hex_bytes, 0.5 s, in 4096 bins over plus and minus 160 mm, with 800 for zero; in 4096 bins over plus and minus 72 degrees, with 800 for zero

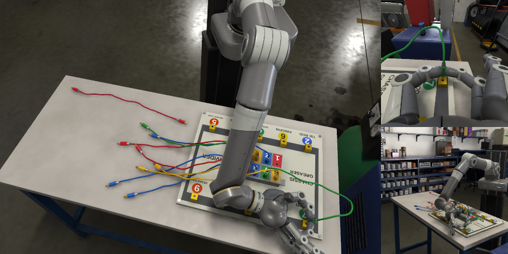R 358 856 243, 93 29 -24, -25 0 -97, 4, tips 0 -17 158, 30 96 176, 0 11 161, -30 96 176. Base. Camera 919, 0 83 56, 100 0 0

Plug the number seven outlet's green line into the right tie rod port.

78A7FE7D4800800800FFF800800800800800800800800800800800800800800800
